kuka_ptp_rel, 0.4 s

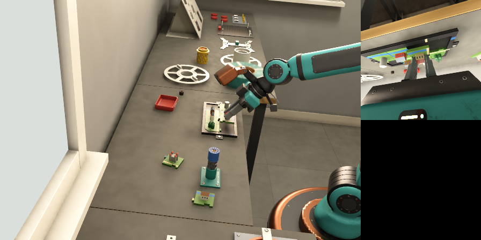R joints 5 -23 138 23 30 -34, 521 1 42, 61 14 -78, -22 98 0, 19. Camera 379 1153 685, 22 -83 -51, -95 -30 7

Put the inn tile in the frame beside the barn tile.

PTP_REL {A1 0.22, A2 0.10, A3 0.27, A4 1.26, A5 -0.42, A6 -1.14}
GRIP(0.3)
